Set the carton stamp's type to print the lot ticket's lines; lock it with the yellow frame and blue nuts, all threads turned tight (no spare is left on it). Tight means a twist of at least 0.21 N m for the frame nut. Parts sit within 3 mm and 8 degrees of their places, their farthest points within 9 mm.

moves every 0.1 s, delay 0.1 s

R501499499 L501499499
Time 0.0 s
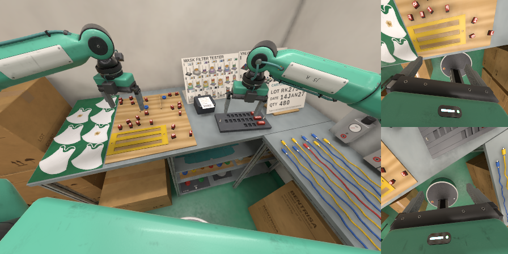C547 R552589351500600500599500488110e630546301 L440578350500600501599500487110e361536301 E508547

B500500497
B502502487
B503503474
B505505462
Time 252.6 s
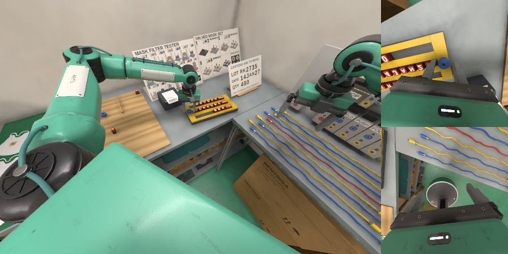C551 R593586324500600500588500452110e646545248 L499628385500600501400500500044e412551359 E529551

L465484484500478500500
L452487480500469500500e457497477
L444494478499463501500e452500471
L440497480499460501500e450504465
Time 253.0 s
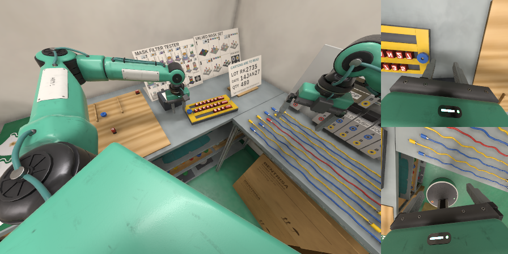C551 R593586324500600500588500452110e646545248 L482623378500600501407500464044e397550352 E529551

L440499482500460501500
L439499485500460501500
L439499488500460501500
L440499491500460501500
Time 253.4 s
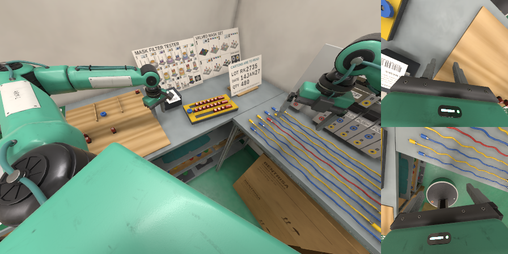C551 R593585324500600500587500452110e646545248 L456622371500600500443500418044e375553334 E529551

L440499494500460501500
L440499497500460501500
L440498500500460500500
L440498503500460500500
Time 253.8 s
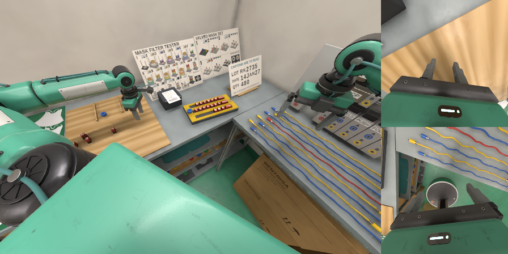C551 R593585324500600500588500452110e646545249 L427622370500600500507500400044e358560308 E529551

L440499506500460501500
L440499509500460501500e492508474
L440499512500461501500e494508479
L440499515500461501500e496506485
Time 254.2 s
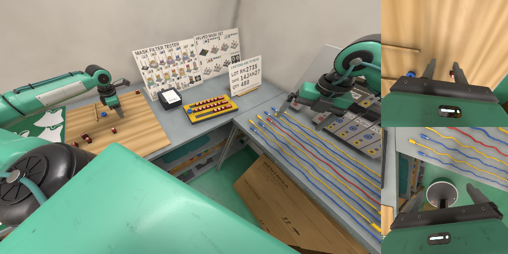C551 R593586325500600500588500452110e646545249 L404623374500600499556499417044e353563297 E529551

L440499517500461501500e498504492
L445500519501464501500
L453502518501469501500
L468508513500479501500
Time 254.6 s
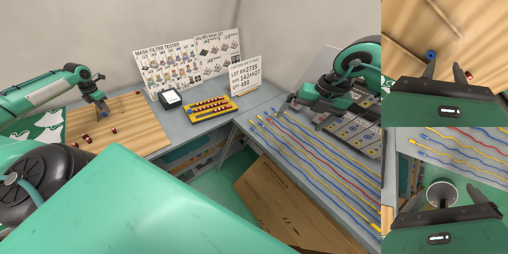C551 R593586325500600500588500452110e647545249 L380623381501600499591499460044e352565292 E529551

L482514507500488501500
L493514503501495501500
L499510500
hold
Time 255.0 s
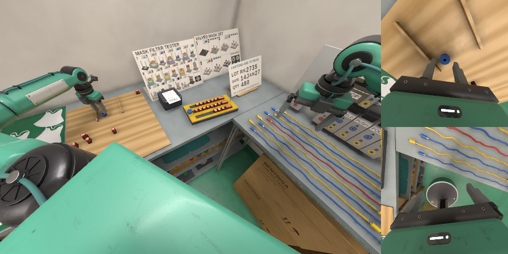C551 R594586324500600500588500452110e647545248 L372629384500600500597500475044e353564293 E529551

hold
hold
hold
hold
L501499499
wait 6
L501501499
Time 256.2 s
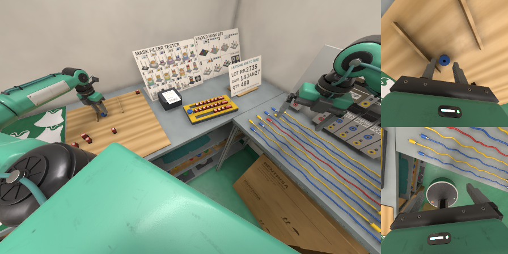C551 R593586325500600500588500452110e647545249 L373630384500600500597500475044e353564294 E529551

L501504499
L501507499
L500508499
L500507499e501502503
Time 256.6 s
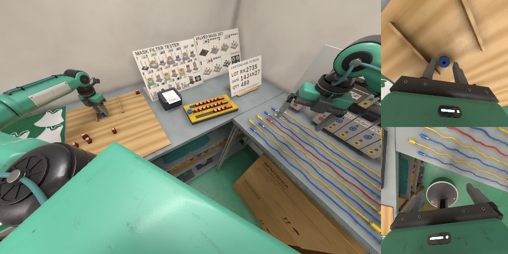C551 R593586325500600500588500452110e647545249 L373633384500600500597500475044e353563294 E529551

L500504499e501503503
L501502499
hold
hold
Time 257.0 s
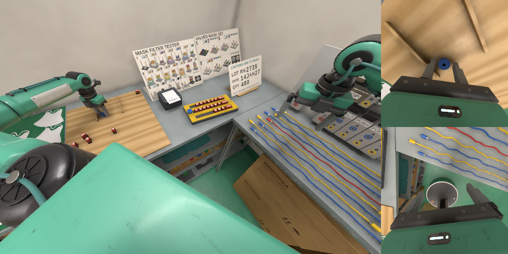C551 R593585325500600500588500452110e647545249 L373635384500600500597500475044e353564294 E529551

L500498499500500500460
L500498499500500500460
L500499499500500500462
hold
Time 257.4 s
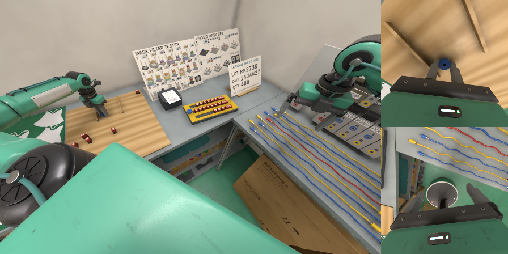C551 R593585325500600500588500452110e646545249 L373635385500600500597500475030e353564294 E529551

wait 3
L500496499
L501490499
L502478499500499500500
L506468499500498500500
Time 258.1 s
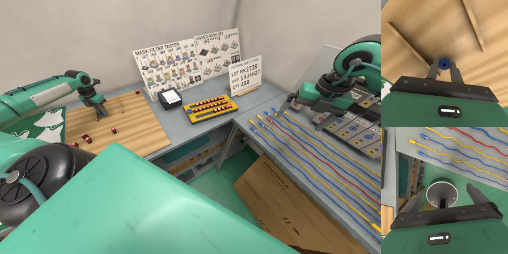C551 R593585325500600500588500452110e647545249 L373632385500600500597500475030e353564294 E529551

L519460501500494500500
L534457504500490501500e504499513
L549462506500486501500e508496525
L558471508500483500500e510494529
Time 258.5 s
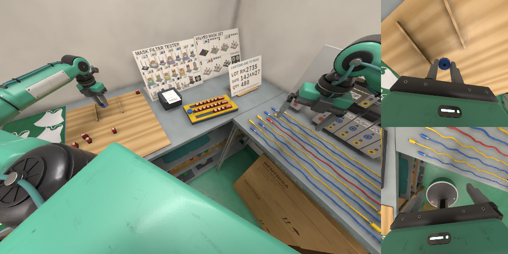C551 R594585325500600500588500452110e647545249 L383616386499600500599501486030e353563296 E529551

L562483508499481500500
L562493507500480500500
L562498507500481500500
L562499507500481499500
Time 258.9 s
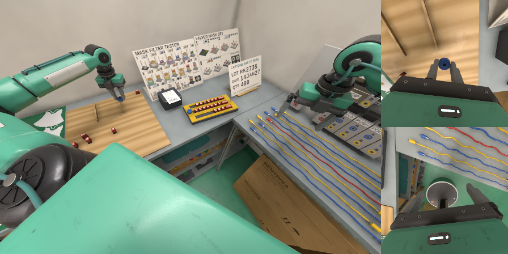C551 R593586324500600500588500452110e646545249 L413610390499600499599501517030e360558313 E529551

L562499508500480499500
L563499507501480500500
L563499507501481500500
L562499508500481500500e535486540
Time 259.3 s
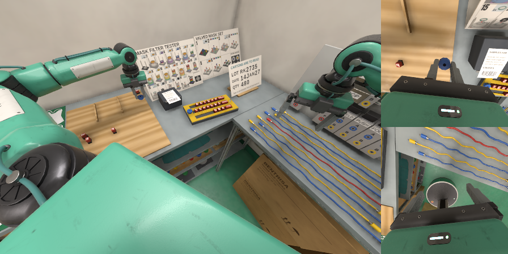C551 R593586324500600500588500452110e646545248 L436610393499600500591501541030e368555326 E529551

L561499508500480500500e539486540
L562498508501480500500e542487538
L562499507501481500500
L562498507501481500500
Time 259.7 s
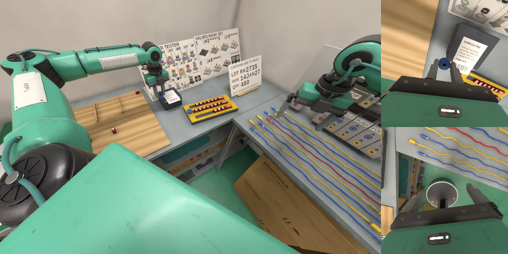C551 R593586324500600500588500452110e646545248 L466610398499600500573501568030e389548346 E529551

L562499508500481500500
L562499508500481500500e554493529
L562498507501481499500e555492525
L562498507501481500500
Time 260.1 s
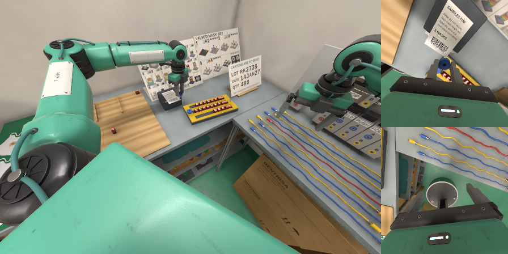C551 R593586324500600500588500452110e646545248 L492610401500600499551501586030e411545358 E529551

L562499507501480500500
L562499508501480500500
L562499508501481500500
L562499508501481500500e565501507
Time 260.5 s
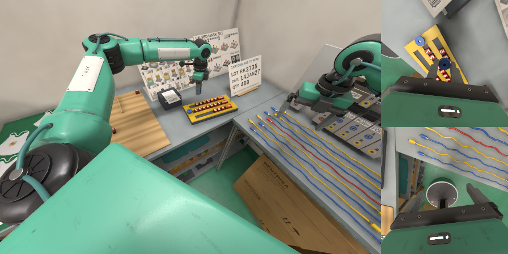C551 R593585324500600500588500452110e646545248 L519610405499600499524501597030e436545364 E529551

L561499508501481500500e567501503
L561499508501481500500e569504498
L560505508501482499500e570510494
L556513507501483499500
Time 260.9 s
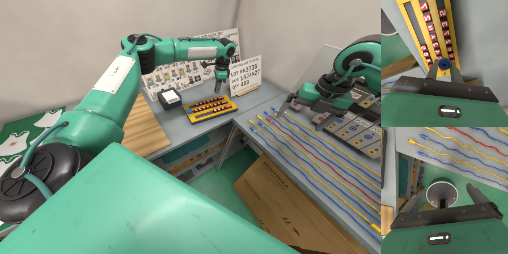C551 R593586324500600500588500452110e646545248 L542610408499600499499501600030e457545365 E529551

L544522506501486500500
L529528504501490500500
L513523503
L502514501
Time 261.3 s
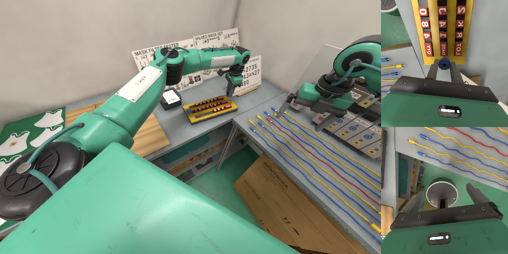C551 R593586324500600500588500452110e645545248 L560620410499600499481501598030e480553360 E529551

L498506500
L498501499500499500500
hold
L499499499500500500500
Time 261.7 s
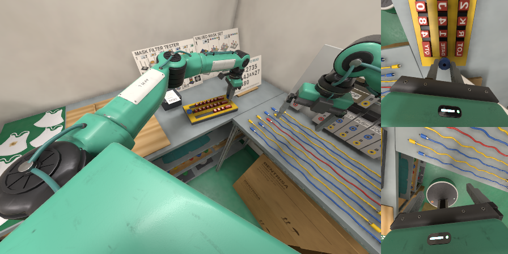C551 R593586324500600500588500452110e646545248 L560623411500600500480500598030e483556360 E529551

hold
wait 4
L498499499
L497499499
L497499499
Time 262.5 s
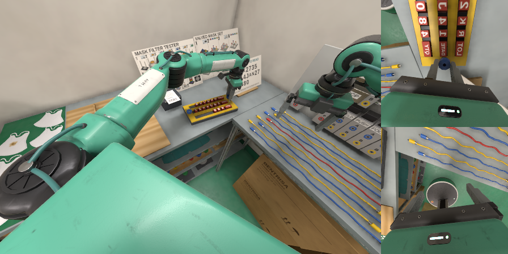C551 R593586324500600500588500452110e646545248 L560623411500600500480500598030e482556360 E529551

hold
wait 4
L500499499
L502500499
L504500498
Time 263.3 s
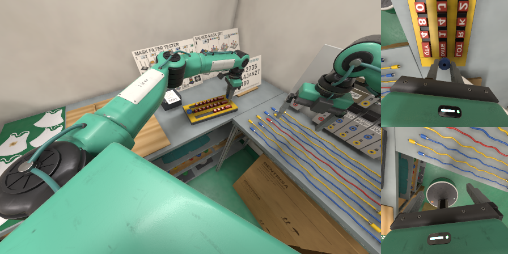C551 R593586324500600500588500452110e646545248 L560623411500600500480500598030e482556360 E529551

L504500499
L504501499
L504501499
L504501499
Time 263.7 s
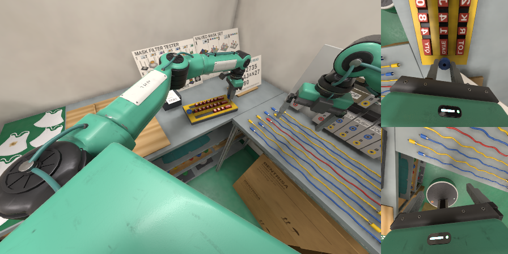C551 R593586324500600500588500452110e646545248 L562624411500600499480501598030e485557359 E529551

L502502499
L500504499
L499504499
L498504499
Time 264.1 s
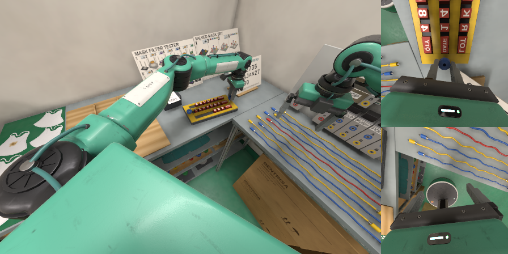C551 R593586324500600500588500452110e646545248 L563626411500600499480501598030e487558358 E529551

L498504498
L498505498
L499505499
L499504499
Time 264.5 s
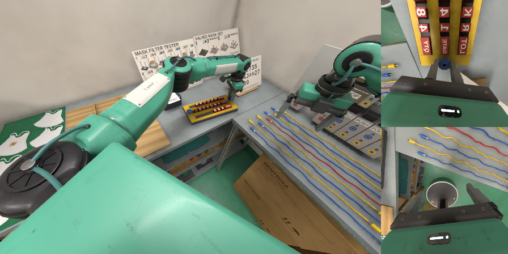C551 R593586324500600500588500452110e646545248 L563628411500600500480500598030e487559358 E529551

hold
hold
L499502498500514500500
L499502498500531499500e503500498
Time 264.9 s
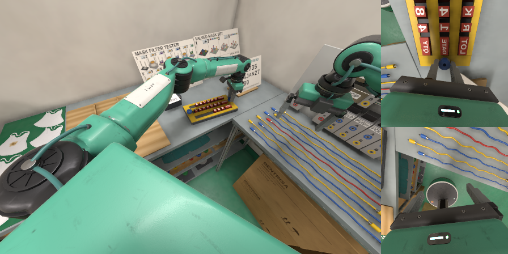C551 R593586324500600500588500452110e646545248 L563628411500600500480500598030e488560358 E529551

L499502498500545499500
L498502498500555499500
L498502498500560500500
L498502497500561500500e506505499
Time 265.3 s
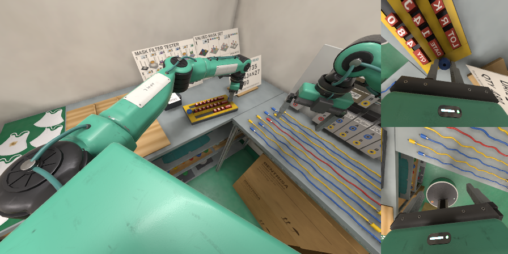C551 R593586324500600500588500452110e646545248 L563628411500600500539500592030e487559358 E529551

L498502497499561500500
L498502497499561500500
L498502497499561499500e503505498
L498502497499562499500
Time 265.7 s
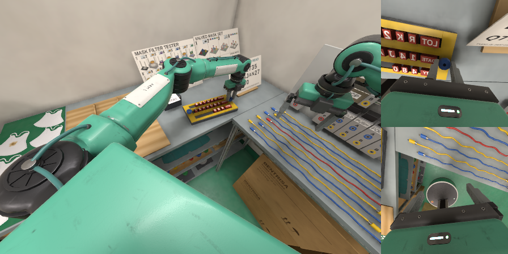C551 R593586324500600500588500452110e646545248 L563628411500600501596500527030e487560358 E529551

L498502497499562500500
L497502497500561500500e505505499
L497502497499561500500
L497502498499561500500
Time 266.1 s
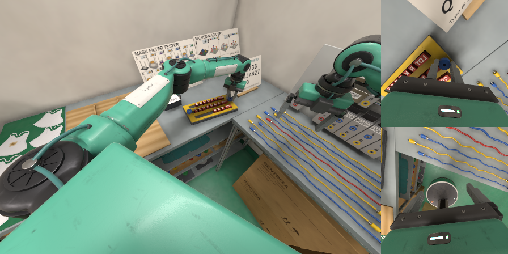C551 R593586324500600500588500452110e646545248 L563628411500600501581500442029e486561358 E529551

L498502499499561500500e506504496
L498502499499561499500
L498502499499561499500
L498502498499562500500e506504497
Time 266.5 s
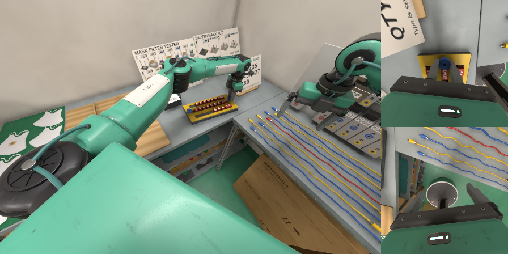C551 R593585324500600500587500452110e645544248 L563627412500600501495501400029e487561358 E529551

L498502498499561500500
L498502498499561499500
L498502498499561499500e504504498
L498502498499561500500
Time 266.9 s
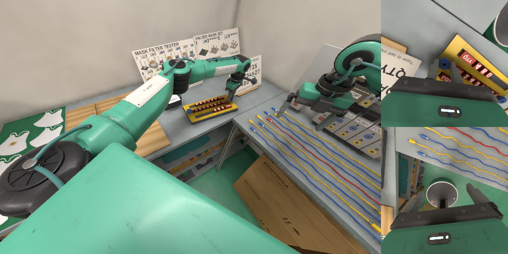C551 R593585324500600500588500452110e646545248 L563628412500600501426501433029e486562358 E529551

L498502498499561500500
L498502498499560500500
L498502498500551500500e506502498
L498502498500539500512
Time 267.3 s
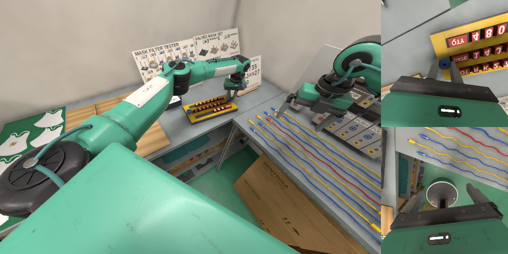C551 R593586324500600500588500452110e646545248 L563629412500600500401500515029e487563358 E529551

L498502498499523500500
hold
hold
hold
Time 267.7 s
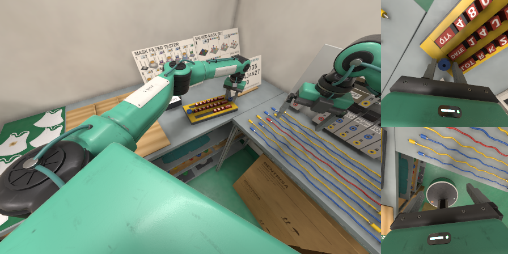C551 R593586324500600500588500452110e646545248 L563629411500600500413500550041e487563358 E529551

hold
hold
L499498499501486500500
L499497499501469500500
L499496499500455500500
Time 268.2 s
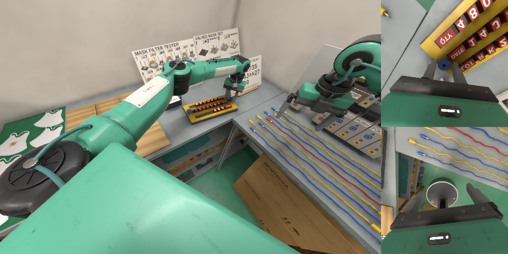C551 R593586324500600500588500452110e646545248 L563629411500600500407500537041e486562358 E529551

L498496499500445501500e509500497
L499497499500441501500e508499496
L499497499500440500500
L499498499500439500500e506499497
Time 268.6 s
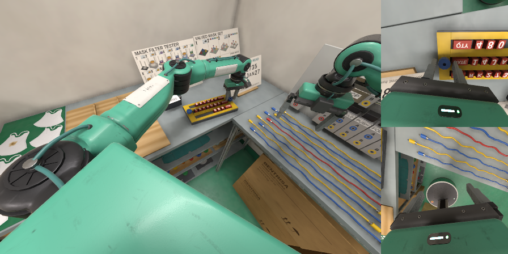C551 R593586324500600500588500452110e646545248 L563628411500600500405500469041e487562358 E529551

L498499499500439501500
L499499499501440501500
L499500499501440500500
L498499499500440500500e505502498
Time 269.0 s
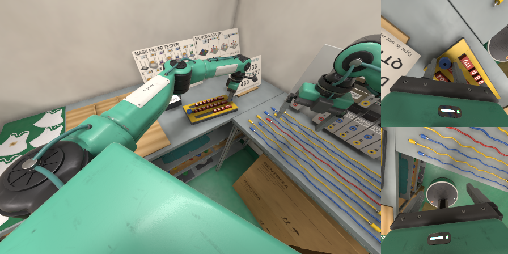C551 R593586324500600500588500452110e646545248 L563628412500600500464500407041e487561358 E529551

L498499498500439500500
L499498498500439500500e507498498
L499499499500440500500
L499498499500440500500
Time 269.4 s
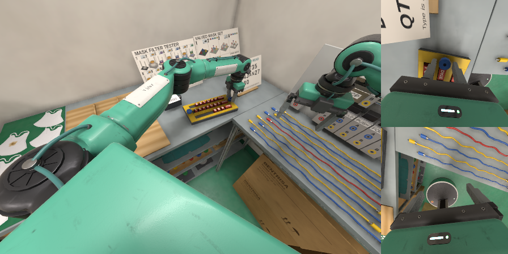C551 R593586324500600500588500452110e646545248 L563628412500600500560500420041e487560358 E529551

L498500498500439501500
L498499499500439501500e505501496
L499499498500440500500
L499498499501440500500
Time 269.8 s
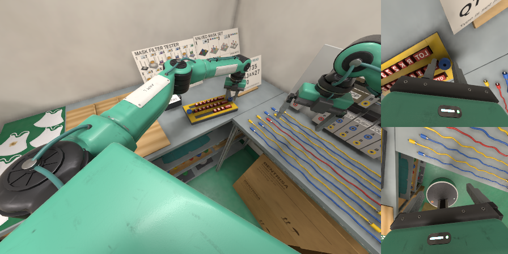C551 R593586324500600500588500452110e646545248 L563628411500600500599500485041e488560357 E529551

L498499499500441500500e506501498
L498500499500450500500
L499499499500462500500
L499499498500478500500
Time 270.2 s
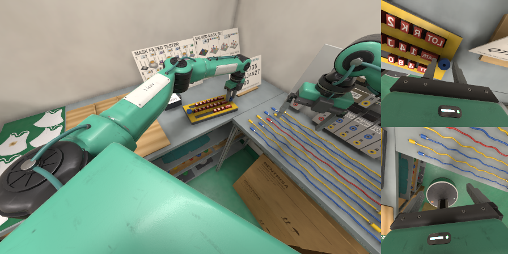C551 R593585324500600500588500452110e646545248 L563628412500600500578500563041e487560358 E529551

hold
hold
hold
L499499499500500500460
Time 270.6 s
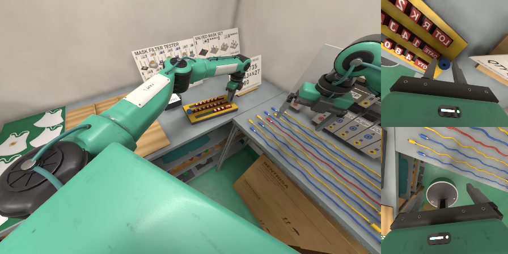C551 R593586324500600500588500452110e646545248 L563628412500600500564500577041e487560358 E529551

L500499499500503500500
L501499499501515500500
L500499499500529499500
L500499499500544499500e505501498
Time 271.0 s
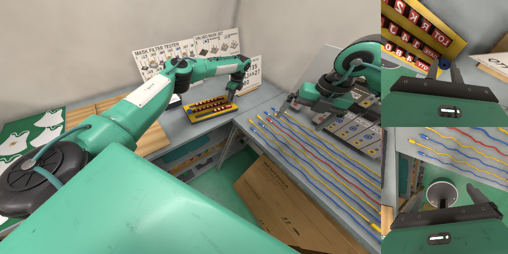C551 R593585324500600500588500452110e646545248 L563628412499600500570500571030e488560358 E529551

L500499499500555499500
L500499499500560499500
L500499499500561499500e505502497
L500499499500561499500
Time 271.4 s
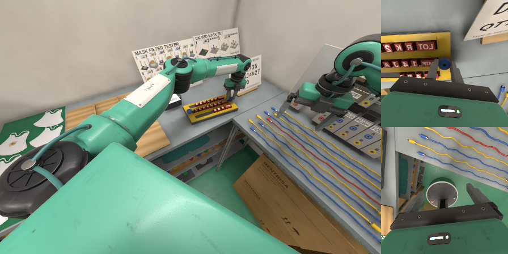C551 R593585324500600500588500452110e646545248 L563628412499600500600501505030e488560357 E529551

L499499499500561499500
L499499499499561499500
L499499499499560499500e503503497
L499499499499560498500
